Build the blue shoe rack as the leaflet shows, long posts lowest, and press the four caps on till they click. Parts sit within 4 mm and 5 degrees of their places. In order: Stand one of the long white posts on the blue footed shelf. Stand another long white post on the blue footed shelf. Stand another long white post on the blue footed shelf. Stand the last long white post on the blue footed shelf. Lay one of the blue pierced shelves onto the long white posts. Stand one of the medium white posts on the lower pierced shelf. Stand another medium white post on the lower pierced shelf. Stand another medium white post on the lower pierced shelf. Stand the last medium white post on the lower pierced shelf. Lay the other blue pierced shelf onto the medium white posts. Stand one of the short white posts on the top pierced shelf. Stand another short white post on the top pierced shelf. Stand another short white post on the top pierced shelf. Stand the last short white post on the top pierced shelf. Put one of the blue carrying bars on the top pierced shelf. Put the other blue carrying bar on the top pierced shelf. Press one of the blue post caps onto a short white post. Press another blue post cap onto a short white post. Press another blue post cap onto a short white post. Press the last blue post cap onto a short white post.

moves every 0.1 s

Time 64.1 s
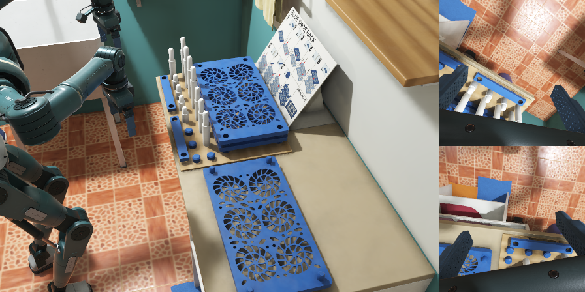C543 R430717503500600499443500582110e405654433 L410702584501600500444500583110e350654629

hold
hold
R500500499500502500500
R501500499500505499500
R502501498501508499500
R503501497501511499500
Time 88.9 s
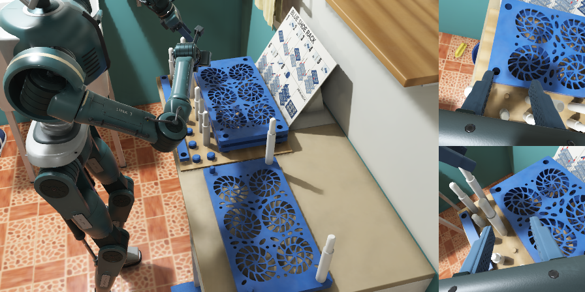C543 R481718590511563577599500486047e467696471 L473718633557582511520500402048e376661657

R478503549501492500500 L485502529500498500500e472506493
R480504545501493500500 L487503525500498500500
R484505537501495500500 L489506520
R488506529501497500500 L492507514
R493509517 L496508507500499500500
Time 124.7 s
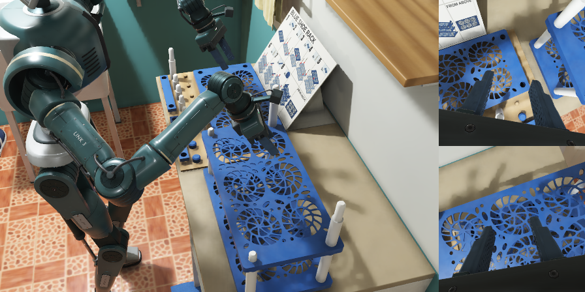C543 R532695458552585507513500401047e450676410 L507697554550585480464499407048e446638631

R479518550500494502500 L476517543501503502500e467510534
R478518550500494503500 L476517543501503502500e464510532
R478518549500494503500 L475516542501503502500e461512531
R478518550500494502500 L475516543501503503500
R478518550500494502500 L475516543501503503500
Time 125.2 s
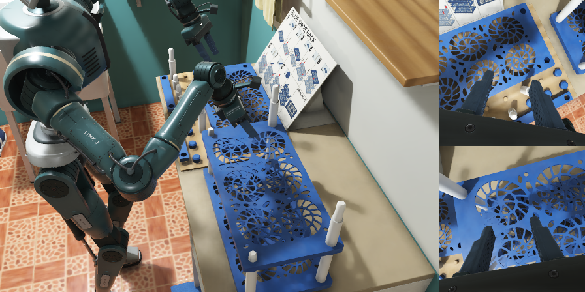C543 R521704484548587512524500403047e456682419 L494706576546586479459500409048e426645648

R478518550500494502500 L474516542501503502500
R478517549499494502500 L474516542501503502500
R477517549499494502500 L474516542501503502500
R477517549500494502500 L474515542501503502500
R477517549500494502500 L474515542501503502500
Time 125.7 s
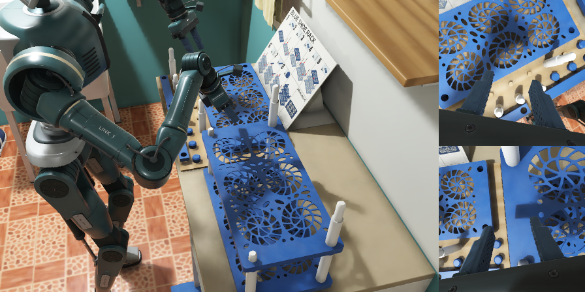C543 R509713510543589516534500406047e463689434 L481714598542588478454499411048e400655657

R478517549499495501500 L473515542502502502500
R478517549499495501500 L473515542502502502500
R477517549500495501500 L473515542501503502500e455517495
R477516549500495502500 L474515542501503502500e458517493
R477516549499496501500 L474515541501502502500
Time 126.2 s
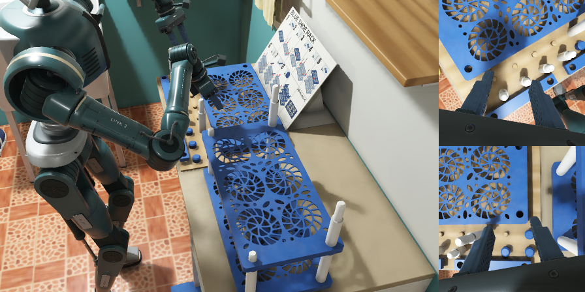C543 R497722536540590519542500409047e467694454 L467722621538590478450500414048e375664656

R478516546499497501500 L476515538
R479517542500497501500 L478515535500502501500
R483515536500497501500 L482513529
R486514529 L485512523501501501500e486506494
R491513520500499500500 L490512515
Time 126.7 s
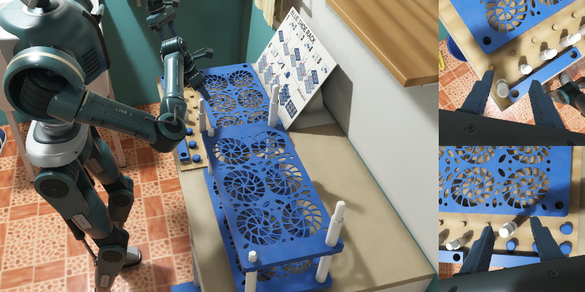C543 R487730557537591519546500411047e466697473 L456729637536590477447500415048e362668652

R496513509501499500500 L496511507
R499510502 L499509501
hold
hold
hold
